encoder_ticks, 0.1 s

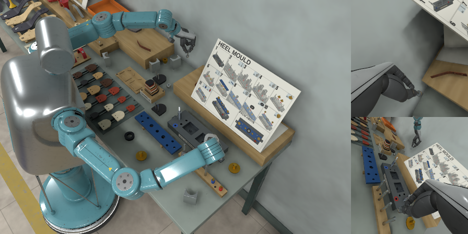R joints 92 74 -57 71 110 -84 -51, 539 -487 150, 2 2 -100, 66 75 2, 0, tips 15 39 125, 16 56 126, 6 43 72. L joints 115 5 -88 44 73 -67 36, 748 58 179, 4 0 -100, -99 11 -4, 0, tips 15 -39 124, 16 -56 126, 6 -44 69. Torso joints 173. Base. Camera 137 -1010 1176, 28 56 -78, 89 -46 -1
3091,2895,1404,2861,3301,1088,1470,0,15,39,125,16,56,126,6,43,72,3359,2104,1042,2549,2880,1289,2460,0,15,-39,124,16,-56,126,6,-44,69,173,0,0,2048

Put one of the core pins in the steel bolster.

3102,2877,1356,2961,3262,1190,1624,0,15,42,124,16,54,125,6,43,73,3360,2108,1056,2541,2898,1295,2407,0,16,-42,123,17,-53,124,6,-44,69,173,0,0,2048
